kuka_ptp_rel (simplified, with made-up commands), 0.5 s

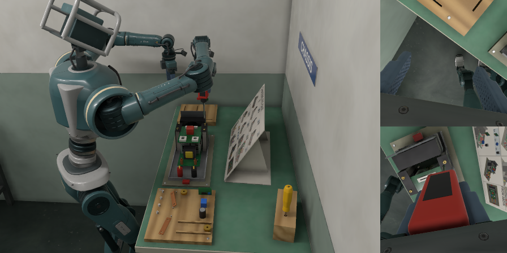R joints 103 11 -93 71 -78 92 15, 522 -19 291, 2 1 -100, 71 -70 1, 42. L joints 102 49 -105 84 -82 84 -160, 524 298 214, 0 0 -100, -24 -97 0, 84. Torso joints 451. Base. Camera -264 -1294 995, 42 75 -51, 86 -51 -4

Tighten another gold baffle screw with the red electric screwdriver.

R: PTP_REL {A1 -1.06, A2 0.27, A3 -0.49, A4 0.38, A5 -0.76, A6 -1.01, A7 -0.02}
R: GRIP(31.9)
L: PTP_REL {A1 -0.02, A2 -0.05, A3 0.00, A4 -0.07, A5 0.01, A6 0.00, A7 -0.02}
